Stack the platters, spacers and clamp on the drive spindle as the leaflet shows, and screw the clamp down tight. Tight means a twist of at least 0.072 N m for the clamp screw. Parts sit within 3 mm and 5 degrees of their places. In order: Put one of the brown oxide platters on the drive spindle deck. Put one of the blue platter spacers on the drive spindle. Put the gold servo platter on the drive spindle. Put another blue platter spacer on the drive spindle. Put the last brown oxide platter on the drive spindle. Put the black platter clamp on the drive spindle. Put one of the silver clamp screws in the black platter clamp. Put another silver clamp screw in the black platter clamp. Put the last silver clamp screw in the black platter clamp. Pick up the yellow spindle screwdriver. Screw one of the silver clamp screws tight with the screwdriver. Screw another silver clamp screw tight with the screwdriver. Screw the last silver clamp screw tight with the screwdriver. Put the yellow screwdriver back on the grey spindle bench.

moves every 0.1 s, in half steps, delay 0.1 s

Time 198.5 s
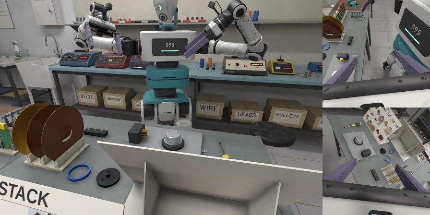C524 R439527464528567431425470441128e375520557 L530530476427566519515489598128e626533498

hold
B500500503
B500500510
B500500519
B500500529
R501500499 B500500538
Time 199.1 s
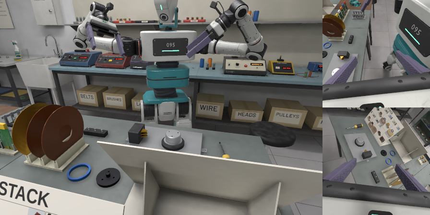C524 R443527461531567432428470438128e375520553 L533530477426566516511489599128e628533502

B500500546
L503500500 B500500554
B500500560
R503500500 B500500566
B500500571
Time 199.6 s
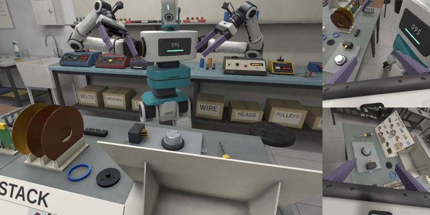C524 R464527449544567440442470424128e379520528 L549530483425566501491489599128e636533525

B500500575
B500500577
B500500578
B500500578
B500500577
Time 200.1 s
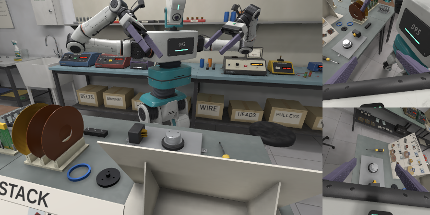C524 R497527441560567455467470411128e393520491 L569530498428566478462489592128e640533563

B500500575
B500500572
B500500567
B500500561
B500500554
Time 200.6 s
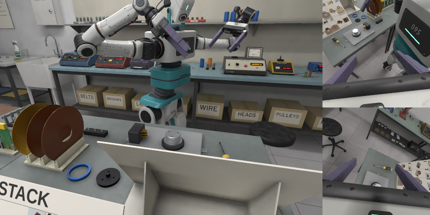C524 R530527442570567474493470405128e416520461 L583530517436566459438489578128e633533600

B500500547
B500500539
R497500500 L499500499 B500500531
B500500521
B500500511
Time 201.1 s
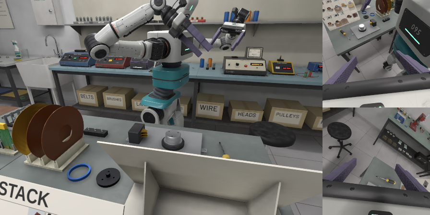C524 R547527447573567485507470405128e433520447 L588530529443565450427489567128e624533621

R499500499 L499500499 B503500503
B512500500
B525500500
B538500500
B548500500
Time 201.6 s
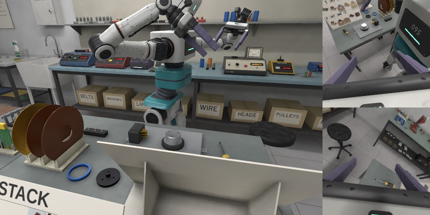C524 R554527444573566485508470405128e440520444 L594530527444566449426489567128e627533621

B555500500
B559500500
B559500500
B556500500
B549500500
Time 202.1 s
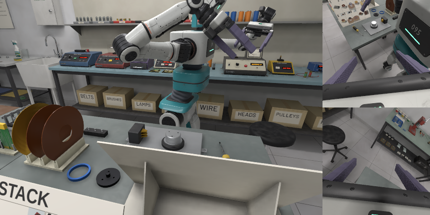C524 R583527430573567485508470405128e467520430 L623530512444566449426488567128e655533607

B540500500
B528500500
B515500500
B503500498
B498500491
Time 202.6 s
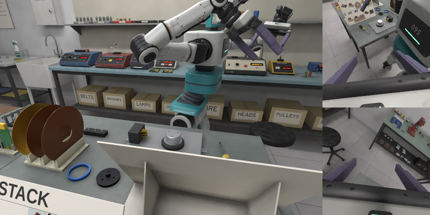C524 R598527422573567486509470405128e485520421 L638530504444565450426488567128e672533598

B499500480
B500500469
B501500460
R497500500 L499500499 B501500451
B501500443
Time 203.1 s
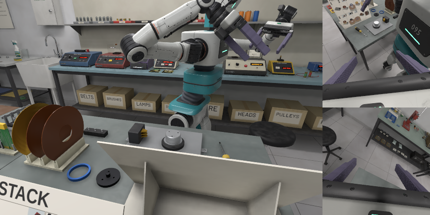C524 R585527419571567477498470405128e474520428 L634530496439566456434489574128e677533587

R499500499 B500500436
B500500431
B500500427
B500500424
B500500423
